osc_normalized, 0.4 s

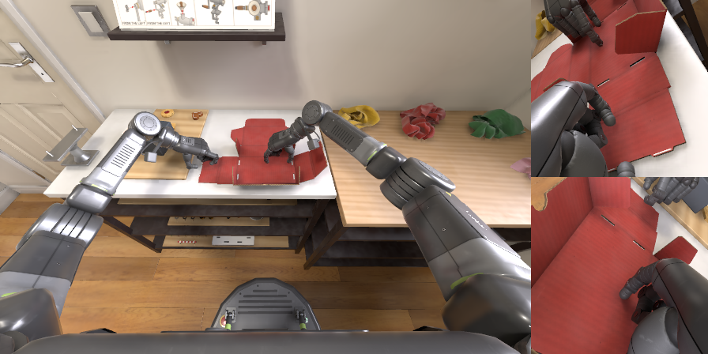R 564 -50 16, 1 0 -100, 3 100 0, 45, tips 11 6 124, 15 88 124, 6 44 74, -10 40 66, -22 39 60. L 539 222 15, 2 -9 -100, -18 98 -9, 26, tips 17 -18 107, 16 -75 107, 6 -43 74, -10 -40 66, -22 -39 60. Base. Camera 101 2 536, 60 0 -80, -1 -100 0

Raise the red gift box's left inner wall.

[-0.002, 0.003, -0.001, 0.000, 0.000, 0.000, 0.00, 0.004, -0.010, -0.006, 0.000, 0.010, -0.004, 0.000, 0.000, 0.000, 0.000, 0.000, 0.000, 0.000, 0.000, 0.000, 0.012, -0.005, -0.013, 0.000, 0.000, 0.000, 0.46, 0.000, 0.000, 0.000, 0.000, 0.000, 0.000, 0.000, 0.000, 0.000, 0.000, 0.000, 0.000, 0.000, 0.000, 0.000, 0.000, 0.000, 0.000]
